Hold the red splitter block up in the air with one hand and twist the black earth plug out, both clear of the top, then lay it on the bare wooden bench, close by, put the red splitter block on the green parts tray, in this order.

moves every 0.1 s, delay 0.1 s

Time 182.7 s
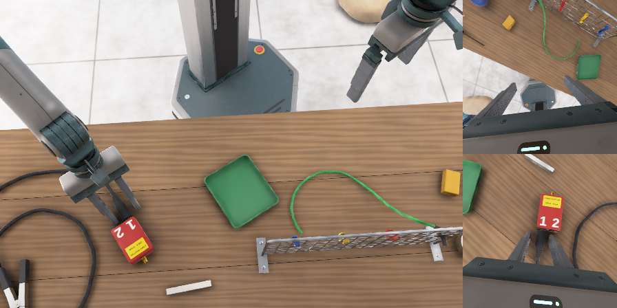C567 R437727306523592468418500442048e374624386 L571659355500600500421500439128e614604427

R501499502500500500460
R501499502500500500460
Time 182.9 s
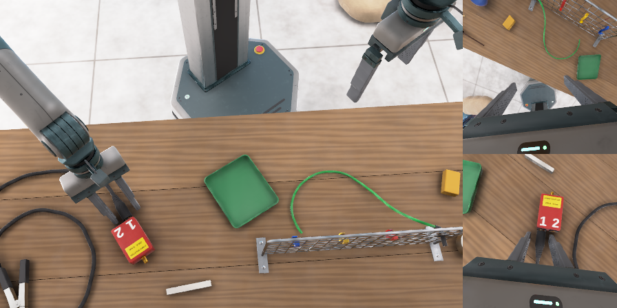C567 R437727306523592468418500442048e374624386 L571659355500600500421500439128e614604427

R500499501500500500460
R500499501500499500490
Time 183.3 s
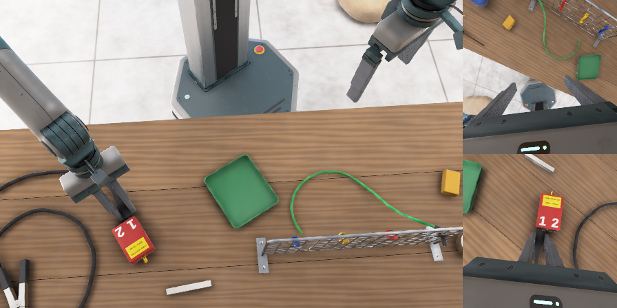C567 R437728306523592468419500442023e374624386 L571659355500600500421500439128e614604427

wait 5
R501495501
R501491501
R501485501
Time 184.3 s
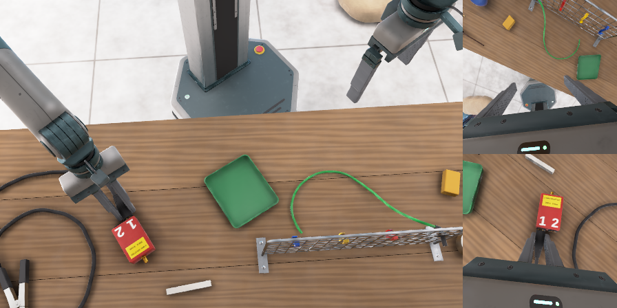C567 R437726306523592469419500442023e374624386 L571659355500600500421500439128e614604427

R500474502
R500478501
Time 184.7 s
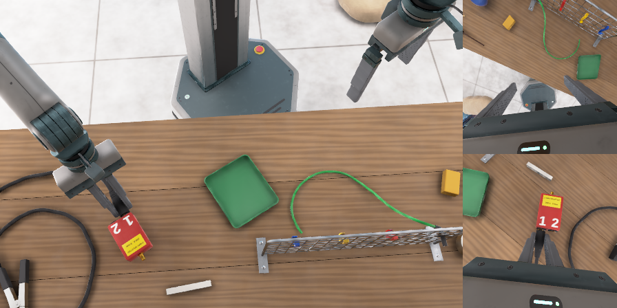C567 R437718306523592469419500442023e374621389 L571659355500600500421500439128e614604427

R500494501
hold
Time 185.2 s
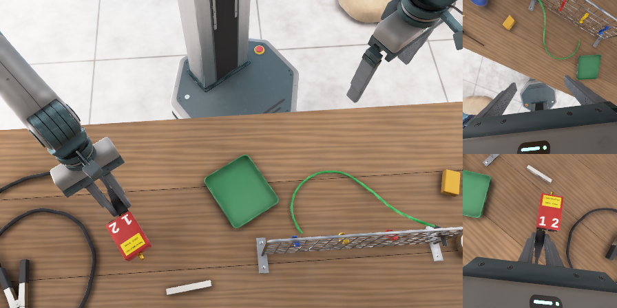C567 R437716306523592468419500442023e374621390 L571659355500600500421500439128e614604427

R507489509500490499500 L484501501495509502500
R509485512501486499500 L477502500493512503497
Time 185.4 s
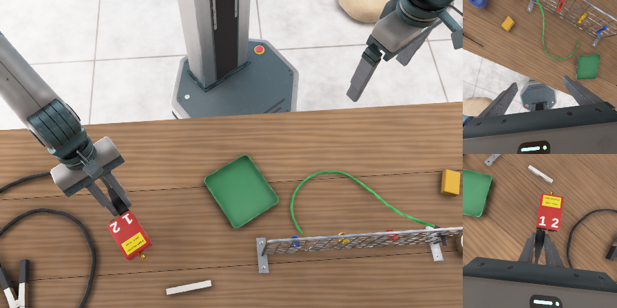C567 R438716306523592469420500440023e374620390 L570659355500600499420499440122e615604428

R512482515501482499500 L470502500491516503500
R513480517501479500500 L466503499489518503496
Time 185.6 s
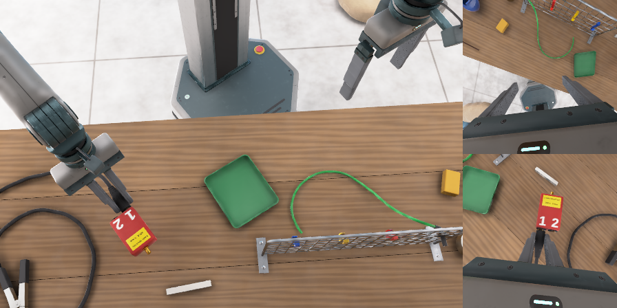C567 R439714308526592472425501434023e373620391 L566660354498600495416496446119e615604428

R514479518501477500500 L463503499488519504500
R514479519501477500500 L463503499488520504497e502506498
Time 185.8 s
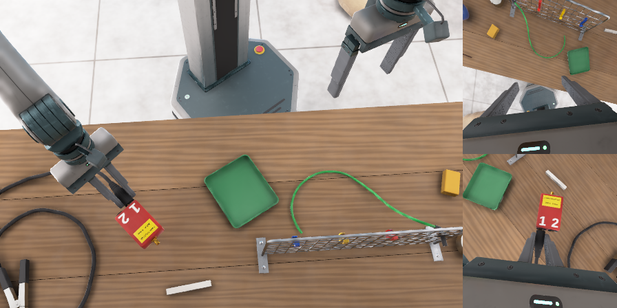C567 R441711311529592476434502425023e373621392 L560660354496599490411492455115e616605427

R515479519502477499500 L462503499488520504500
R514479519502477499500 L462502500488520504497
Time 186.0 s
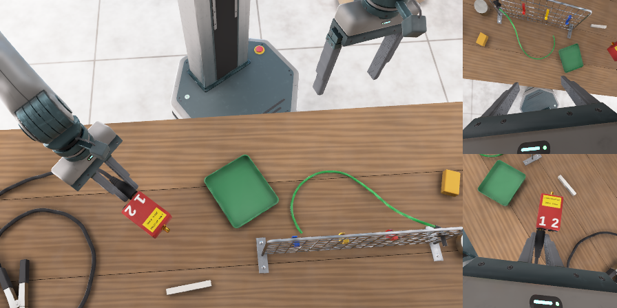C567 R444708314532593481445502416023e372622392 L554661353492598483407487467112e616606427

R514479519502477499500 L461502500488519504500
R513479518501477499500 L461502500488519504497
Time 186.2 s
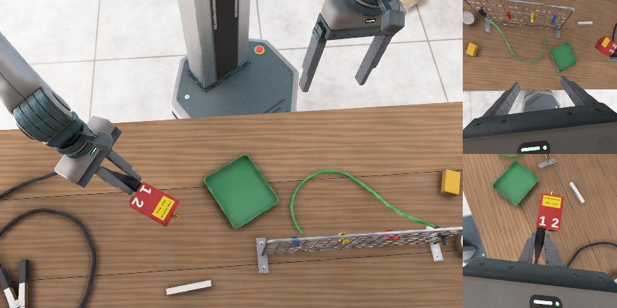C567 R446704317535593488458504410023e372623392 L547662353488597477404483480109e617607427

R513479519501477499500 L462503500488520504500
R513479519501477499500 L462502501488520504497
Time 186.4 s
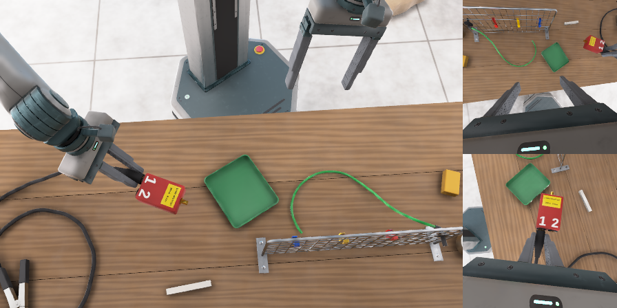C567 R448701320536593494471505405023e372624391 L540662353483594472402480493106e617609426

R513479519502477500500 L462502501489520504500
R513479519502478500500 L461502501489520504497
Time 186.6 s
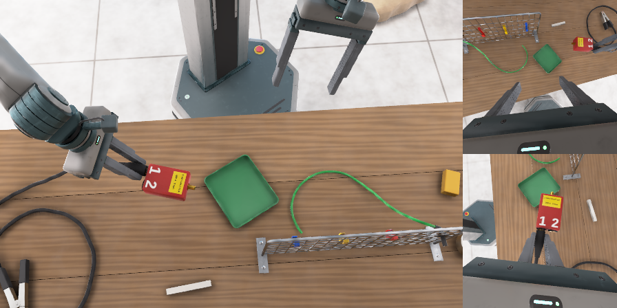C567 R450698323537593500485506401023e372626390 L533663352477592468403478506103e617612425

R513479519502478499500 L461502501488520504500e495515490
R512479519502477499500 L461502501488519504497
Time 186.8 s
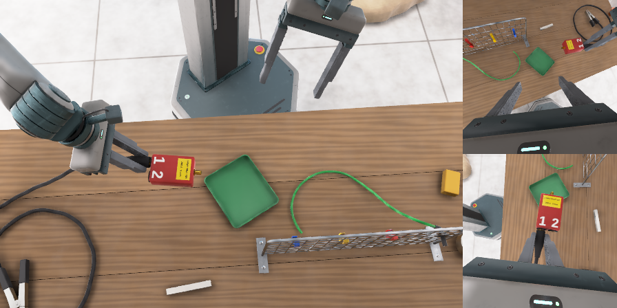C567 R453694326536593506498507400023e373628387 L526663352471589465405477519100e616615423

R512478519502477499500 L461501502488519504500
R512479519502477499500 L461502502488519504497
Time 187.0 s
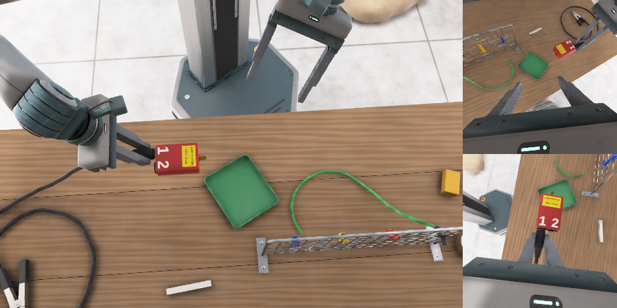C567 R455691329536593512512509401023e374630384 L520664352465586463408476532097e615617421

R512479519502477499500 L461502502488520504500
R512480518502477499500 L461502502488520504496
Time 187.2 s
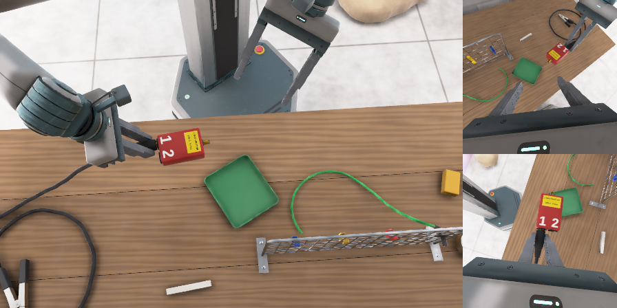C567 R457688333533592519526510404023e375632381 L513664352459582461413477544094e614620420

R510481517502479499500 L462501502488520504500
R509482516502481499500 L462501503488520504500
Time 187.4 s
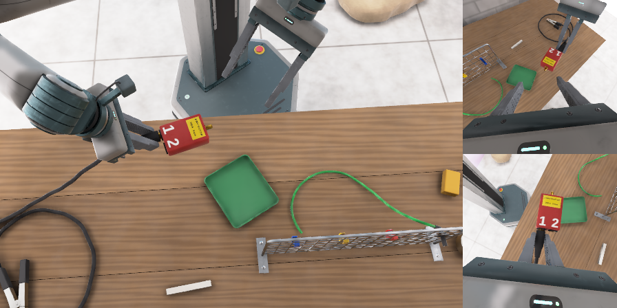C567 R459684336531592524539511409023e377635377 L506665352452579461420479556090e613624417

R507486512501486499500 L464501503489518504500
R505489509501490500500 L468501503490516504500
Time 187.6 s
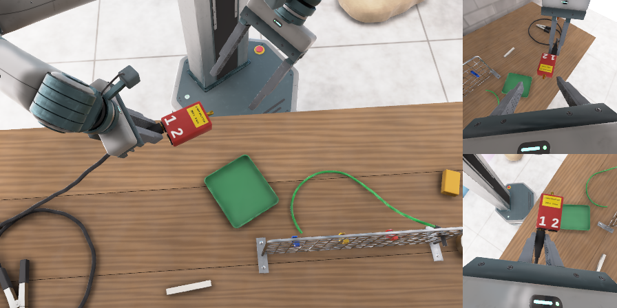C567 R460682338528592529550512414023e379638373 L499665352446575462428482567090e611628415

L476501503493512503500
L484500502495508502500
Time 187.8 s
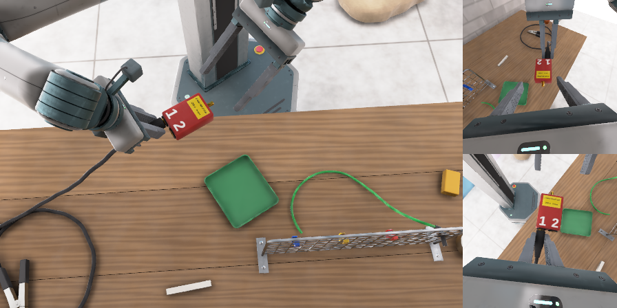C567 R461680340526592531556512418023e380641370 L493666352440571463436485575090e609632413

R501497502500499499500 L491499502497505501500
hold
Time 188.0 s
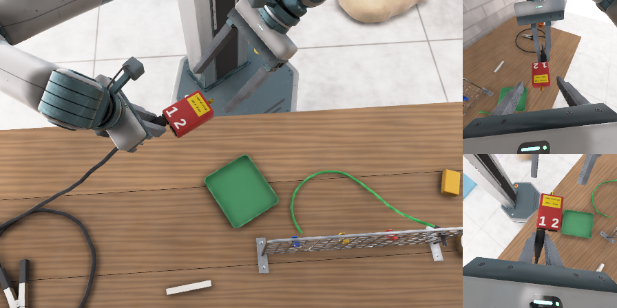C567 R461679340525591532557513419023e381642369 L490666352437569465440486579090e608635412

hold
hold
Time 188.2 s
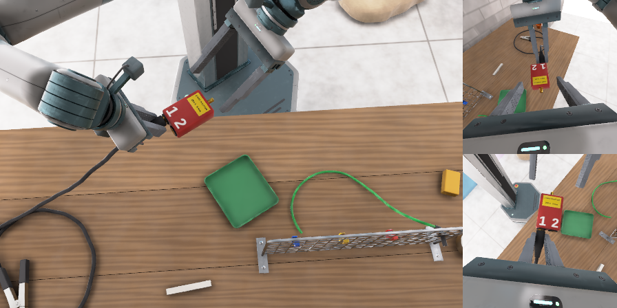C567 R462679340525591532558512419023e381642369 L489666352436569465442487581090e607635412

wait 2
L501499503
hold
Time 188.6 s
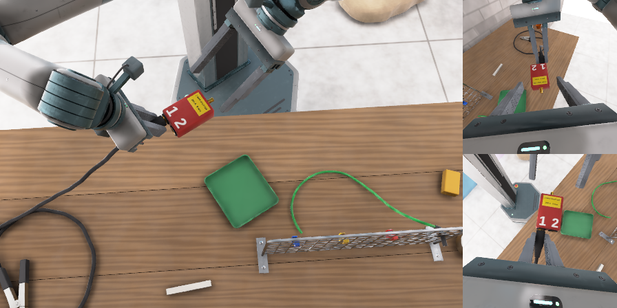C567 R462679340525591532558512419023e381642369 L488666352436569465442487581090e607635412

L501498503
hold
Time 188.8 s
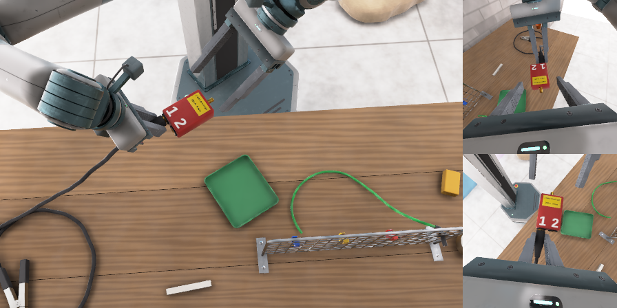C567 R462679340525591532558512419023e381642370 L489666353436569465442487581090e608635412

hold
L500499502
hold
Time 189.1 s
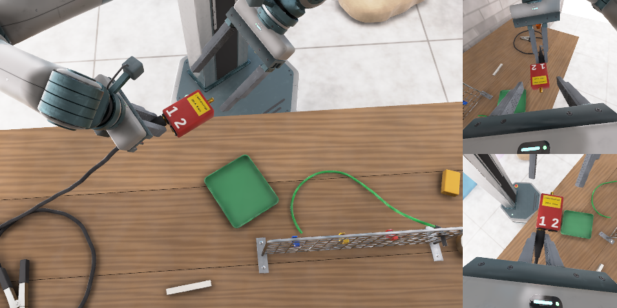C567 R462679340525591532558512419023e381642370 L489666353436569465442487581090e608635412

L499501501500500500495
L496504500
L492509497500500500497
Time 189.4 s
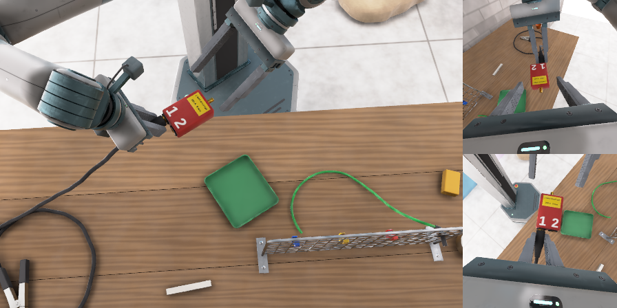C567 R462679340525591532558512419023e381642370 L489666353436569465442487581085e608635412

L487514494e487506493
L483519492
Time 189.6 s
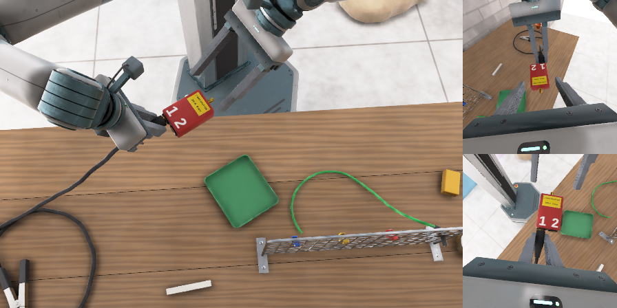C567 R462679340525591532558512419023e381642370 L487667352436569465442487581082e606636411

L480522491
L481521491499500500500
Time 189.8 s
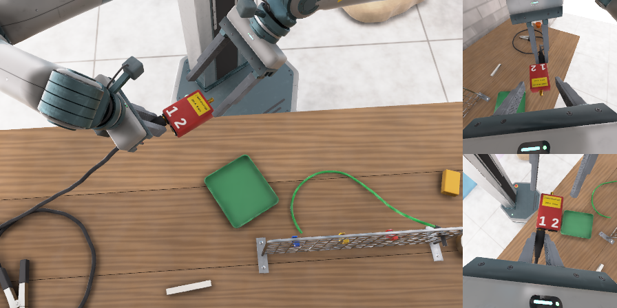C567 R462679340525591532558512419023e381642370 L485671351436569465442487581082e604637410

L483518492
L488513494499500500497
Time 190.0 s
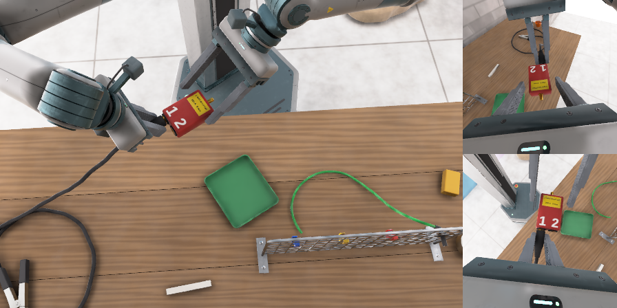C567 R462679340525591532558512419023e381641370 L481675349436569466443487581082e601639408

L491509497
L495504499
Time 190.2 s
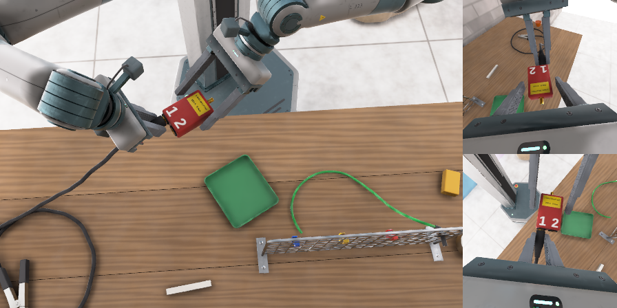C567 R462679340525591532558512419023e381641370 L478678347436569465443488581079e598641407

hold
hold
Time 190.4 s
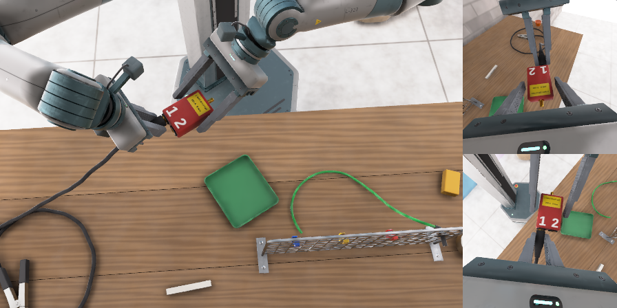C567 R462679340525591532558512419023e381641370 L477679346436569465443488581079e597642406

L500499502
L500499502500500500460
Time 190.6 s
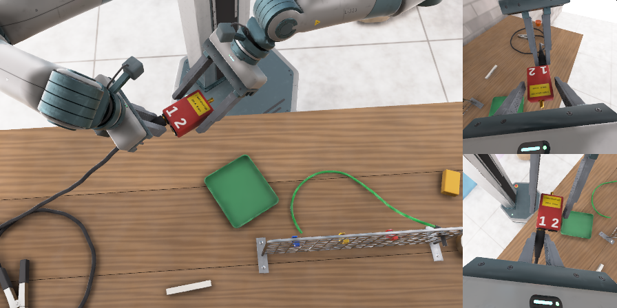C567 R462679340525591532558512419023e381641370 L477679346436569465443488581079e597642406

L500499502500500500460
L500499501500500500460
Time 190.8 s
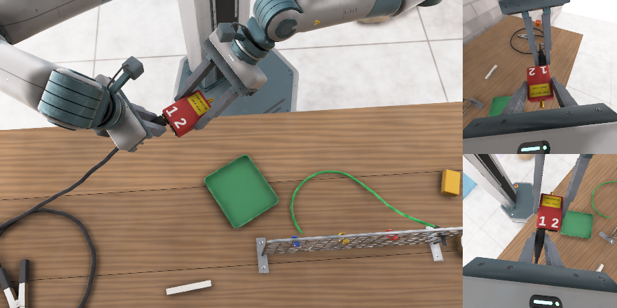C567 R462679340525591532558512419023e381641370 L477679346436569465443488581060e597642406

L500499502500500500490
L500499502500500500490
L500499502500500500490
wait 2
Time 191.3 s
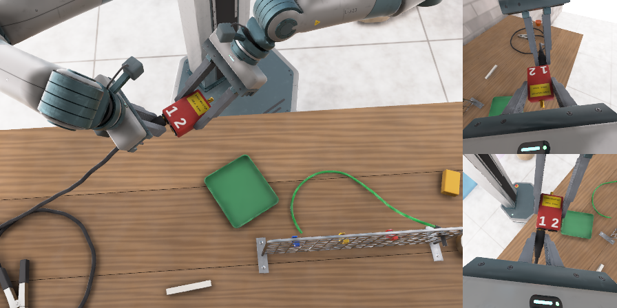C567 R462679340525591532558512419023e381642369 L477679346436569465442488581060e597642406

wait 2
R501498502497500497500 L500499502503500502500
R501498501493500494500e489488518 L499500502507500505500
R501497501487500490500 L499501503513500509500
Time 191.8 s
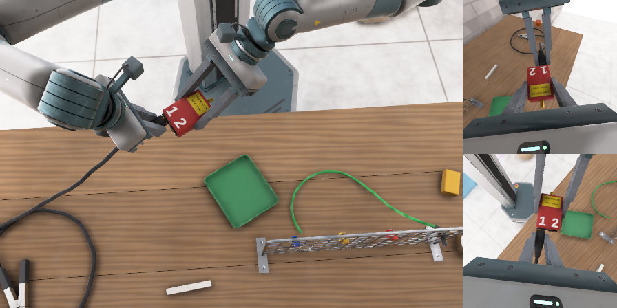C567 R462679340525591532558512419023e381641370 L477679346436569465443487581060e597642406

R501497501483499488500 L499501503517500512500
R501496501481499486500 L499501504519500514500
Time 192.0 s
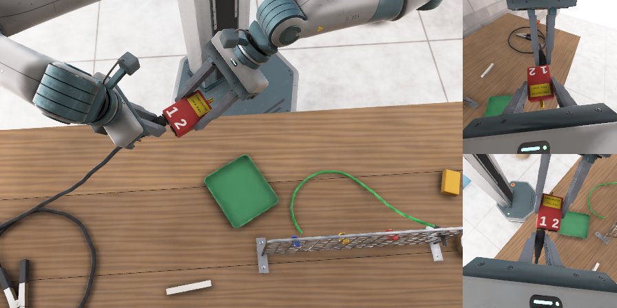C567 R462680340530592526558504419023e378638375 L477680346433568470444479580060e597646406

R500497500480499486500 L499501504519499514500
R500497499480499486500 L499501505519499514500
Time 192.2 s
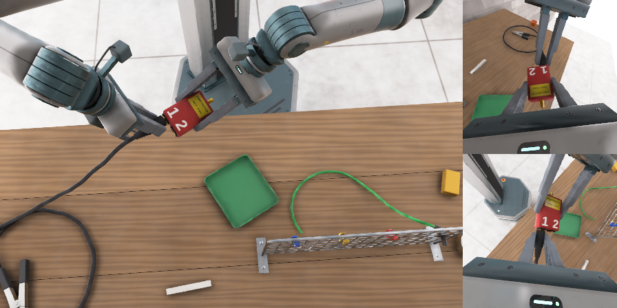C567 R462679340537592515558490419023e373633384 L477680347427565478446465577060e597652406

R499497499481499486500 L499501505518499513500
R499497499481500486500 L500501505519500513500e495531502
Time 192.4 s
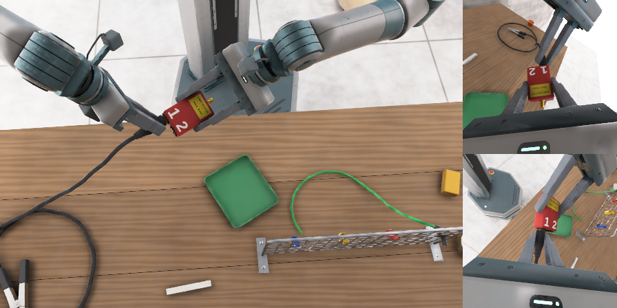C567 R462679340545589504557475421023e369630394 L477681347422561486449452572060e597658406

R499496499481500486500 L500501505519500513500e493531502
R499496499480500486500 L500501505519500514500e493529502
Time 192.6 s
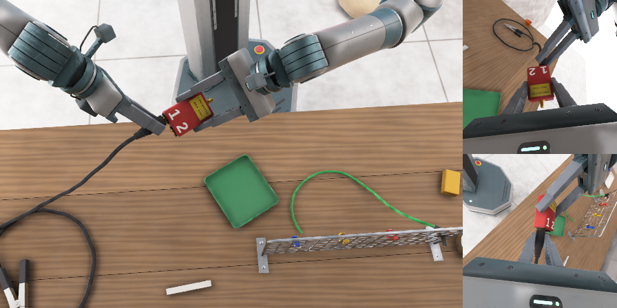C567 R462679340552585495554462425023e366630402 L477681348417556492454440565060e596664406

R499496499480500486500 L500501506519500514500e493530503
R499496499480500486500 L500501505518500513500e491531504
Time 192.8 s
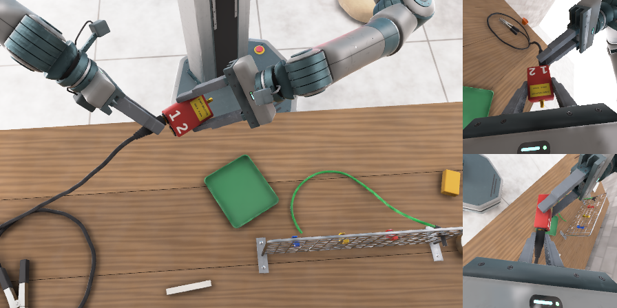C567 R462679339559579485550449430023e363632411 L476681348413549499459429557060e595669407

R499496499481500486500 L500500506519500513500e490530504
R499496499481500486500 L500500506519500513500
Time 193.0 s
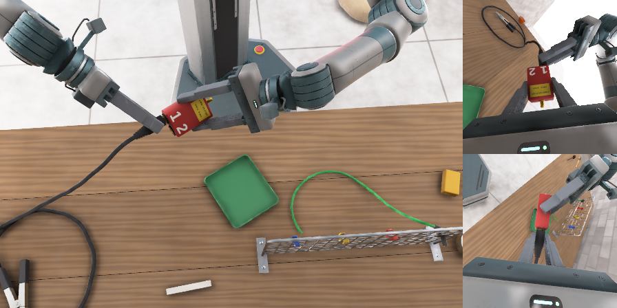C567 R462679339566571476546437437023e361636419 L476682348409541504466419548060e593675407

R499496499481501486500 L500500506519500513500
R499496499480501486500 L500500506519500513500
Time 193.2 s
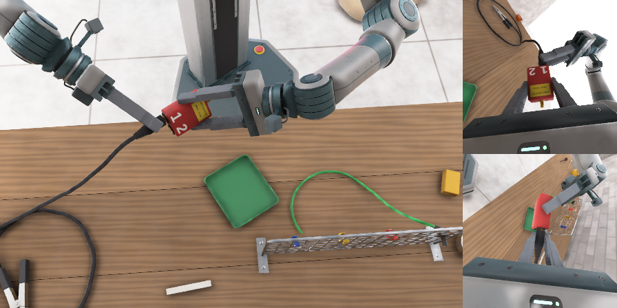C567 R462679339571562468540426445023e360641426 L476682349406533508473412538060e592680408

R499496499480501486500 L499500506519500514500
R499496499480501486500 L499500506519500514500
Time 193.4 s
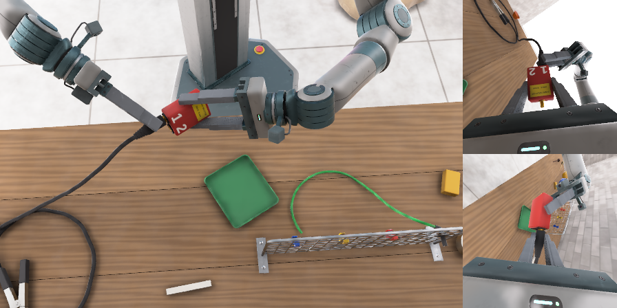C567 R462679339576552461533417454023e359649432 L475682349404524511480406528060e590685409

R499496499481501487500 L499499506518500513500
R499496500485501489500 L500499505515500510500
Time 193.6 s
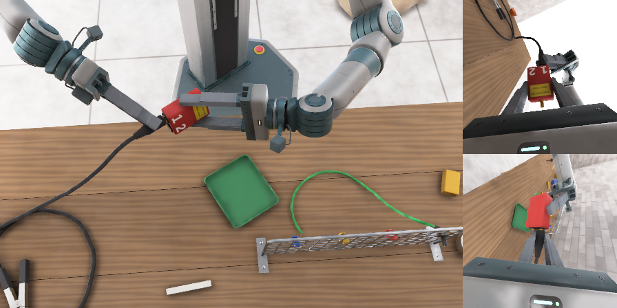C567 R462678339580540456526410465023e359659438 L475682350402513513489402516060e587691410

R499497500489501492500 L500500504511500507500
R500497501493500495500 L500500503507500504500
